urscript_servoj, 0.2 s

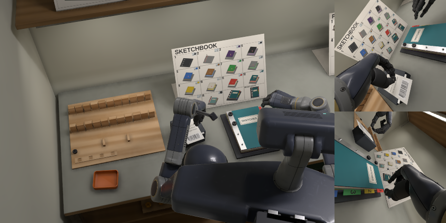R joints 2 49 -19 42 78 -61 -98, 659 27 97, 38 41 -83, 4 89 45, 9, tips 15 30 124, 15 64 126, 6 44 74, -10 40 66, -21 39 60. L joints 59 33 -49 104 34 -87 -7, 497 298 136, 0 0 -100, -98 18 0, 12, tips 15 -32 124, 24 -59 126, 6 -60 125, -10 -43 56, -22 -42 51. Torso joints 602. Base. Camera -494 141 1422, 61 18 -77, 23 -97 -4
servoj([0.0295, 0.8500, -0.3304, 0.7286, 1.3672, -1.0574, -1.7176]) # right
rq_move(231) # right
set_thumb([0.015, 0.030, 0.124]) # right
set_index([0.015, 0.064, 0.126]) # right
set_middle([0.006, 0.044, 0.074]) # right
set_ring([-0.010, 0.040, 0.066]) # right
set_little([-0.021, 0.039, 0.060]) # right
servoj([1.0371, 0.5804, -0.8562, 1.8187, 0.6002, -1.5127, -0.1193]) # left
rq_move(223) # left
set_thumb([0.015, -0.032, 0.124]) # left
set_index([0.024, -0.059, 0.126]) # left
set_middle([0.006, -0.060, 0.125]) # left
set_ring([-0.010, -0.043, 0.056]) # left
set_little([-0.022, -0.042, 0.051]) # left
set_torso([0.602])
set_base([0.000, 0.000, 0.0000])

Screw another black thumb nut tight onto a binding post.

servoj([0.0294, 0.8495, -0.3300, 0.7280, 1.3679, -1.0572, -1.7189]) # right
set_index([0.016, 0.064, 0.126]) # right
servoj([0.9322, 0.5752, -0.9118, 1.8390, 0.5169, -1.4952, 0.0223]) # left
rq_move(255) # left
set_thumb([0.016, -0.044, 0.121]) # left
set_index([0.022, -0.053, 0.124]) # left
set_middle([0.006, -0.055, 0.123]) # left
set_little([-0.021, -0.041, 0.051]) # left
set_base([0.000, 0.000, -0.0001])
